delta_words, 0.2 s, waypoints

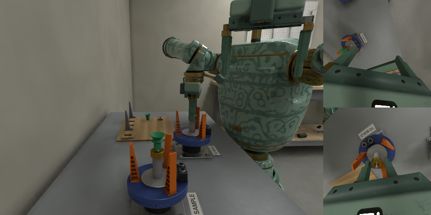R 110 190 656, 0 100 1, -26 1 -97, 38. L 181 17 368, 0 100 0, 83 0 -56, 110. Base. Camera 330, 0 24 97, 100 0 0

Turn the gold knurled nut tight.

R right 0 ccw 28 L right 0 B500500500
